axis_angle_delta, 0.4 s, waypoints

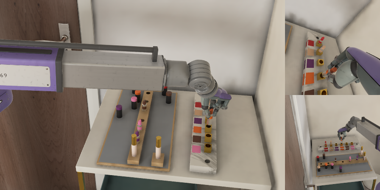R 728 434 920, 0 0 -100, 39 92 0, 8, tips 15 37 121, 23 60 122, 6 59 123, -8 29 65, -17 31 56. Base. Camera 874 -530 1619, -31 77 -55, 93 37 0

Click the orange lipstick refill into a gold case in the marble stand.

position: 0.0 0.0 -0.9; gripper: 0.0; thumb: -0.1 1.1 -0.5; index: -0.1 -0.6 -0.2; middle: 0.0 -0.8 -0.4; ring: 0.0 0.0 -0.1; little: 0.0 0.0 0.1
base: 0.0 0.0 0.0
